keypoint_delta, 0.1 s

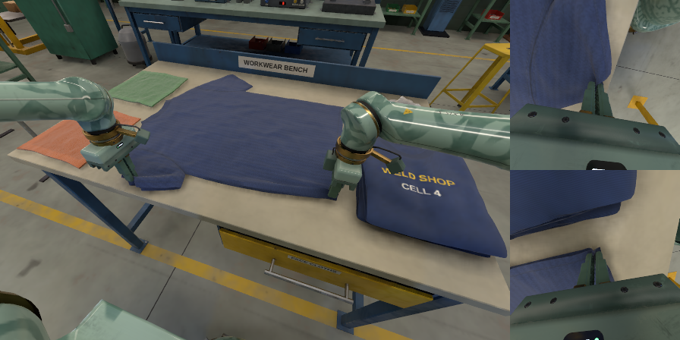R 199 425 302, -2 100 -6, -31 -6 -95, 5. L -329 415 347, -2 100 -6, -31 -6 -95, 3. Base. Head 19 49. Camera 1269, 0 75 66, 100 0 0

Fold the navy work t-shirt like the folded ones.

R496496482500500496497497487 L499488486496498492493499484 B500500500
